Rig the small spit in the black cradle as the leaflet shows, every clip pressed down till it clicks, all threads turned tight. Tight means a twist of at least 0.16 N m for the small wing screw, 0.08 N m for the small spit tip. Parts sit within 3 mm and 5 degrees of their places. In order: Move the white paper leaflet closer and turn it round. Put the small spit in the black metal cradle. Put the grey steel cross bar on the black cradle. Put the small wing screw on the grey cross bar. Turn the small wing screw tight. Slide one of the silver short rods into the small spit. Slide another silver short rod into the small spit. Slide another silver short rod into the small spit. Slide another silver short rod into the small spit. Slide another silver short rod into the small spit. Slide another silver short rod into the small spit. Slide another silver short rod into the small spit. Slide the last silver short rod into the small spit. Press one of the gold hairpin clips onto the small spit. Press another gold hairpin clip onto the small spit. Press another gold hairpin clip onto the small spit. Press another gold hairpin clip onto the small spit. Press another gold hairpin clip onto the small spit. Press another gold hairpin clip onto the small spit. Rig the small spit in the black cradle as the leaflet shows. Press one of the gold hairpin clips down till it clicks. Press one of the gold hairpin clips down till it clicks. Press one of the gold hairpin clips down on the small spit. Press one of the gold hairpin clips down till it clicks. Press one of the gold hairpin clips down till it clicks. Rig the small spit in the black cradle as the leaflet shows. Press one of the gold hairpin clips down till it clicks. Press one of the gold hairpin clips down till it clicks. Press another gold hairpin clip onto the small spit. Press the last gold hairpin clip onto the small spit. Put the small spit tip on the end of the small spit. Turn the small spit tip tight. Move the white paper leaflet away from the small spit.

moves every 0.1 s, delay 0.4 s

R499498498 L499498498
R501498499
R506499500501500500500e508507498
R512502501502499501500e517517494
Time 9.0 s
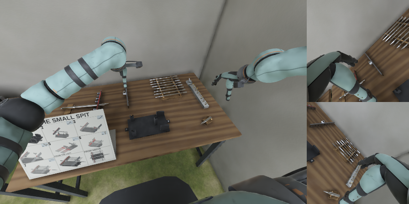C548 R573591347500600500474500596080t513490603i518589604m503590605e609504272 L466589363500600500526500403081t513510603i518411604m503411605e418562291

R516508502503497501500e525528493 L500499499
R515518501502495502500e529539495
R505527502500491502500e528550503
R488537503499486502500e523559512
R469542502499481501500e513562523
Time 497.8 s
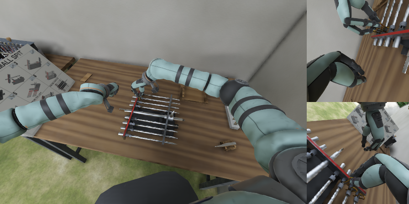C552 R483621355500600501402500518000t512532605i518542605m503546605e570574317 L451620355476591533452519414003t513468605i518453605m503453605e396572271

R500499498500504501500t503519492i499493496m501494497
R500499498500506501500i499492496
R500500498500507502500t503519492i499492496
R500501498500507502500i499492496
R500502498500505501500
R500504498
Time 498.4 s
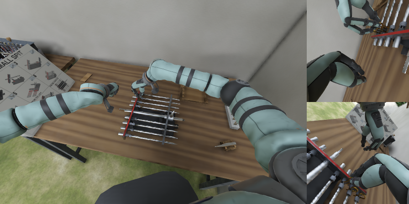C552 R483621355500600500402499521000t512533604i518542605m504545605e571574317 L451620355476591533452519414003t513468605i518453605m503453605e396572271

R500505498500501500500
R500504499
R500502499
hold
R501499499
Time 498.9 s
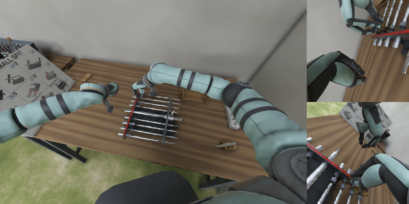C552 R483623354497600500405497530000t512533604i518542605m504545605e572576316 L451620355476591533452519414003t513468605i518453605m503453605e396572271

hold
hold
R500500499e499497502
R500501499501501500500e499498501
R500503499501503500500
R500504498501503499500
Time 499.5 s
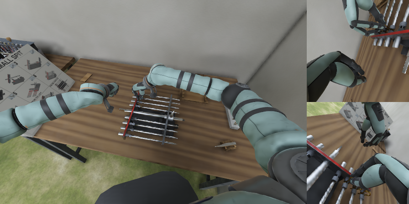C552 R483624354497600500405497531000t512533604i518542605m504545605e572577315 L451620355476591533452519414003t513468605i518453605m503453605e396572271

R500505498
R500505499
R501505499
R501507499
R501508500
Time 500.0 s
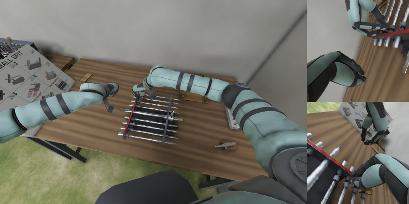C552 R483626354498600502406498534000t512533604i518542605m504545605e572577316 L451620355476591533452519414003t513468605i518453605m503453605e396572271

hold
Rt505519492i499493496
hold
R500503500
R500501500
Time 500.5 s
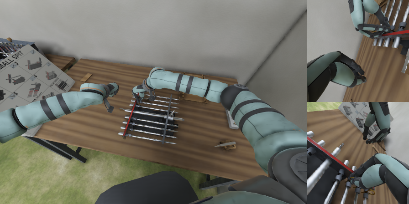C551 R483628355498600502406498534000t512533604i518542605m504545604e572578316 L451620356476591533452519414003t513468605i518453605m503453605e396572272

R500499500
R500498500
R500498499
R500498499
hold
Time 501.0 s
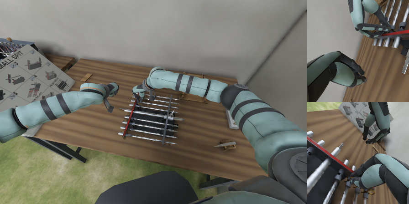C551 R483628354498600502406498534000t512533604i518542605m504545604e572578316 L451620356476591533452519414003t513468605i518453605m503453605e396572272

hold
R500497499t505516494i499495497m500496498
R500495499t505514495i499496498
R499494499t504512496i500497498m500497498
R499493499t504512496i500498498
R500493499t504511496i500499499m500498499
Ri500500499
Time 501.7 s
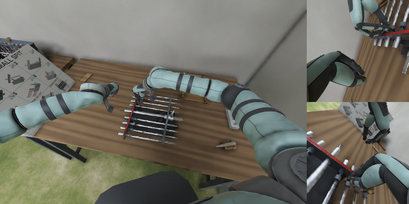C552 R483627354498600502406498534000t512533605i517542605m504545604e572577315 L451620355476591533452519414003t513468605i518453605m503453605e396572271

Rt502511497m500499500
hold
Rt501508498 L500498498
Rt500503499m500499500 L498493491
Rt500499500i500501501m500500499 L496488485501501500500
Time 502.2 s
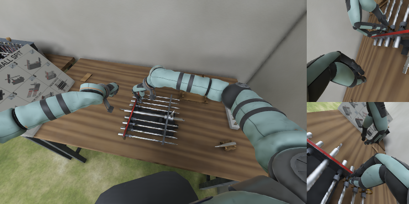C552 R483626354498600502406498534000t514532605i518542605m504545604e572577315 L451620355476591533452519414003t513468605i518453605m503453605e396571271

R499495498m500501500 L497491489
R501492498500501500500t500499500i500503501m500503500
R506490499500502500500t501498499i500503500m500504500
R512489500500503500500t500495499i500508500m500507500
R524490500500506500500i500509500
R534492500499509500500t499497500i500510500m500503501
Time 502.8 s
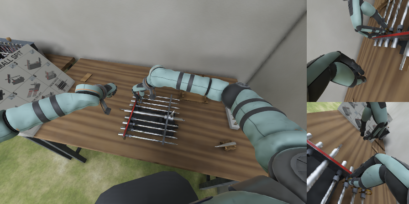C552 R483625354498600502406498534002t513530606i518543606m503545604e573576316 L450617352476591534451519415003t513468605i518453605m503453605e393570269

R543494501499512500500t499499500i500504499m500501501 L501498498
R549497501500514500500
R551499501500515500500
R550499502499515499500
R550499501499515499500
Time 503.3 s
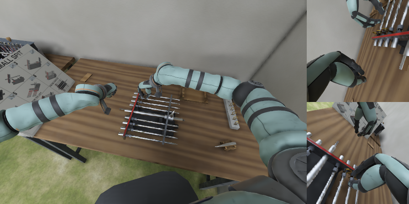C552 R493621354498600502410498543014t514526605i518552606m503552604e582573314 L450617352476591534451519415003t513468605i518453605m503453605e393570269

R550499501500515500500
R550498501500515500500
R550498501500515499500
R550499501499515499500
R549499502499515499500
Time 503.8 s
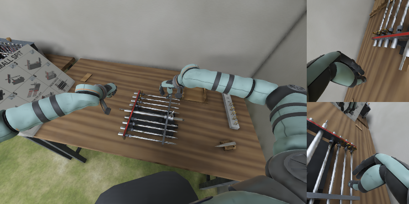C552 R521620356499600501426498567014t513526605i518552605m503552605e603568304 L450617352476591534451519415003t513468605i518453605m503453605e393570269

R549499502500515500500
R550498501500515500500
R550498501500515499500
R550499501500516499500
R549498501500516500500
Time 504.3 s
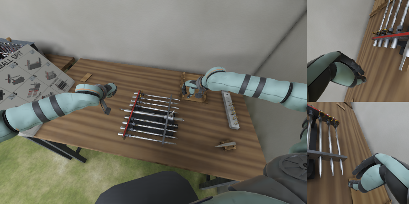C552 R549621358499600501448499586014t513526605i518552605m503552605e617559292 L450617352476591534451519415003t513468605i518453605m503453605e392570269

R550498502500515500500
R550499501500515499500
R549499501499516499500
R548500501499515499500
R546502501500514499500
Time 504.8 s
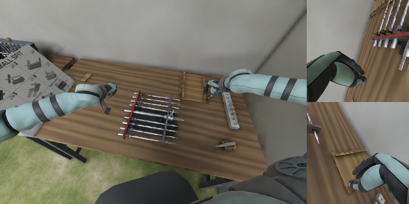C552 R577620359499600501476499597014t513526605i518552605m503552605e625549281 L450617352476591534451519415003t513468605i518453605m503453605e392570269

R541508501500512499500
R534514500500510500500
R526518500500507500500
R518519500501504499500
R511515499
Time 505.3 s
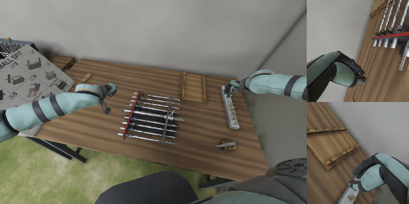C552 R605622361500600500505500600014t513526605i518552605m503552605e626542276 L449617352476591534451519415003t513468605i518453605m503453605e392570269

R506509499500501499500
R502503499
hold
hold
hold
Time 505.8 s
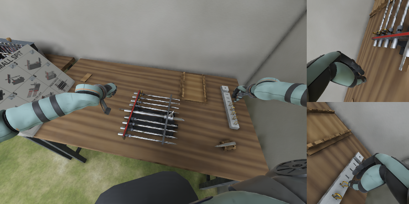C552 R618631361500600500516500599014t513526605i518552605m503552605e627548276 L449617352476591534451519415003t513468605i518453605m503453605e392570269

hold
R498498499
hold
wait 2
R499499498
R499502498
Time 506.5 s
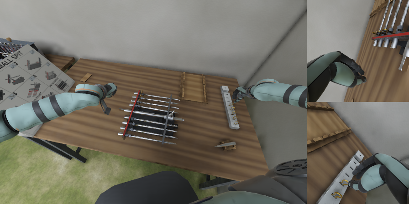C552 R619633361500600500517500599014t513526605i518552605m503552605e627550276 L449617352476591534451519415003t513468605i518453605m503453605e392570269

R499506497500500501500
R499509497
R499510498
R499509498
R499506498
R500503499
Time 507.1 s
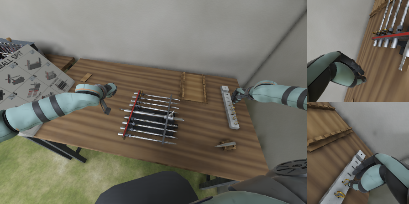C552 R619635361499600500517500599014t513526605i518552605m503552605e627551276 L449617352476591534451519415003t513468605i518453605m503453605e392570269

hold
R499499499
Rt500504500i500497500m500497500
Rt500506500i500495500m500495500
Rm500495500
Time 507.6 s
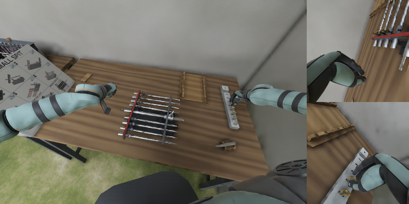C552 R619640361499600500517500599014t513526605i518552605m503552605e626555277 L449617352476591534451519415003t513468605i518453605m503453605e392570269

Rt500505500i500495500m500495500
Rt500505500i500495500m500495500
Rt500505500i500495500m500495500
Rt500502500i500497500m500499500
Rt500505498i500497499m500499499
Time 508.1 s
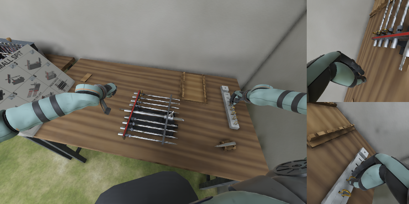C552 R619640361499600500517500599005t513531605i518548605m503548605e626555277 L449617352476591534451519415003t513468605i518453605m503453605e392570269

Rt501510496i499495497m500498498
hold
Rt501511496i499493497m500495498
Rt501509497
R499496498
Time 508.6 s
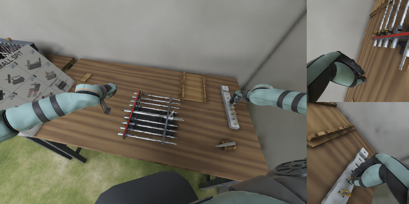C552 R619640361499600500517500599000t513533605i518545606m503545606e626555277 L449617352476591534451519415003t513468605i518453605m503453605e392570269

R499493498
R499487499
R498480499
R494471498500498500500
R489464497500496500500
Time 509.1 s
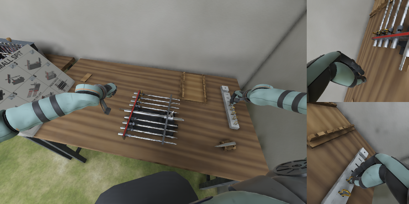C552 R619639361499600500517500599000t513534605i517545605m503544605e626555277 L449617352476591534451519415003t513468605i518453605m503453605e392570269

R480462496500494500500
R472465496500492500500
R463474495500488500500
R456484495500485500500
R451491495500484500500
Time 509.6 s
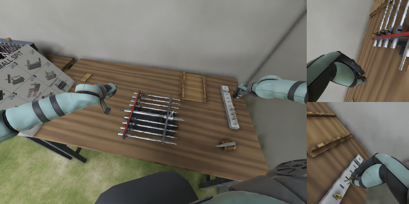C552 R615626360500600500513500599000t513534605i517545605m503544605e627545275 L449617352476591534451519415003t513468605i518453605m503453605e392570269

R448496494500483501500t500510497m501497499
R447498493500483501500
R446498493500483500500
R446498494500482500500e493516518
R447498494500482501500e491519519
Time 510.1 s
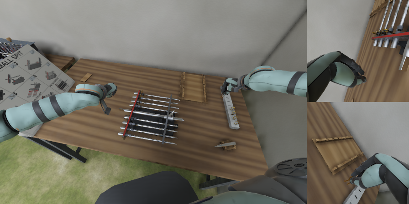C552 R592616358500600500487500599000t513534605i517545605m503544605e626539275 L449617352476591534451519415003t513468605i518453605m503453605e392570269

R447498494500483501500e491522518
R447499493500483500500
R447499493500482500500
R447498494500482501500
R447498494500482501500
